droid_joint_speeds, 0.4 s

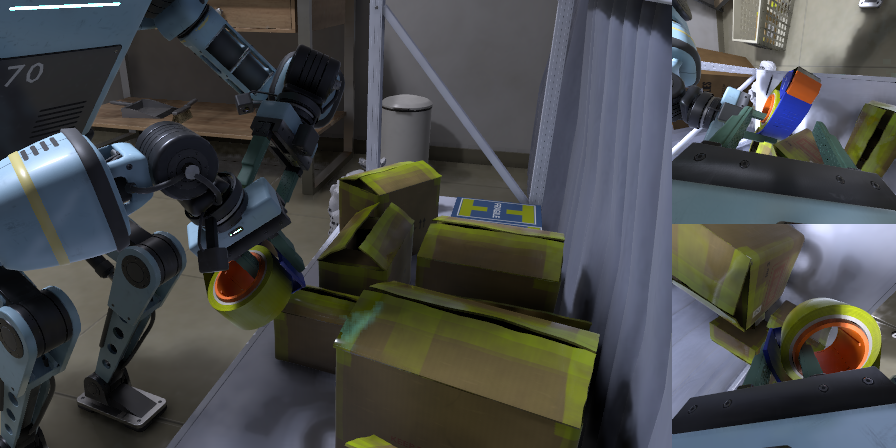R joints 86 28 -62 104 54 -65 -68, 549 -14 558, 24 53 -81, -69 -49 -53, 33. L joints 70 34 -38 119 74 -77 56, 468 60 622, 1 -71 -70, -1 70 -71, 85. Torso joints 165. Base. Camera 917 -535 899, -44 80 -40, 88 48 0

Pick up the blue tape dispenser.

[0.27, -0.12, -0.06, -0.41, 0.98, 0.20, -2.06, 1.00, 0.02, -0.03, -0.03, -0.01, -0.03, 0.00, 0.03, 0.23, 0.000, 0.000, 0.000, 0.000]
